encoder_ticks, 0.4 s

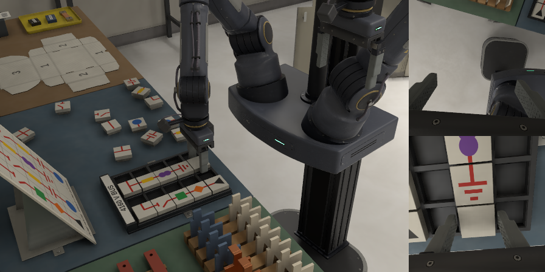R joints -27 47 0 104 -27 41 59, 414 -14 33, 0 0 -100, -17 -99 0, 57. L joints -16 -14 -8 91 -23 105 3, 282 322 395, 0 0 -100, 0 -100 0, 110. Torso joints 585. Base. Camera 1010 849 850, -48 -66 -57, -80 60 -4
1736,2586,2046,3235,1740,2516,2723,57,1867,1885,1960,3081,1791,3247,2080,110,585,0,0,2048

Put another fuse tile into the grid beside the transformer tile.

1747,2537,2067,3244,1742,2559,2668,57,1867,1885,1960,3081,1791,3247,2080,110,585,0,0,2048
